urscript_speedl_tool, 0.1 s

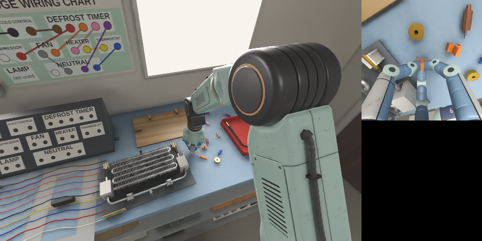R 54 603 443, -1 100 1, 80 1 -60, 3, tips 0 -9 146, 9 6 146, -8 5 145. Base. Camera 633, 0 69 72, 100 0 0

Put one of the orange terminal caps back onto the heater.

speedl(in_tool([0.000, 0.001, -0.028, 0.00, 0.00, 0.00]), a=5)
rq_move(255)
set_thumb([0.000, 0.000, 0.000])
set_index([0.000, 0.000, 0.000])
set_middle([0.000, 0.000, 0.000])
set_base([0.000, 0.000, 0.00])
